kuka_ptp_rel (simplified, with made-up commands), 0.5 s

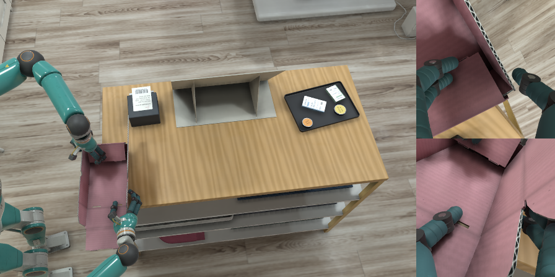R joints 54 47 -35 78 123 -60 -16, 541 -80 850, 5 93 -36, 90 12 42, 58, tips 0 -38 145, 12 38 147, -12 38 146. L joints 96 53 -75 104 92 -90 28, 449 124 877, -10 6 -99, -72 68 11, 71, tips 0 42 145, 12 -41 146, -12 -50 146. Torso joints 438. Base. Camera 697 -610 2203, 14 45 -88, 96 -27 1

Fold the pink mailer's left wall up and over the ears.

R: PTP_REL {A1 -0.16, A2 0.32, A3 0.04, A4 0.95, A5 -0.67, A6 0.80, A7 -0.08}
R: GRIP(72.4)
R: SET_thumb({thumb_x 0.0, thumb_y 1.5, thumb_z -0.6})
L: PTP_REL {A1 0.29, A2 -1.79, A3 0.16, A4 -2.28, A5 0.12, A6 0.02, A7 1.74}
L: GRIP(58.0)
L: SET_thumb({thumb_x 0.0, thumb_y -5.5, thumb_z -0.7})
L: SET_index({index_x 0.0, index_y 5.0, index_z 0.1})
L: SET_middle({middle_x 0.0, middle_y -3.2, middle_z -0.1})
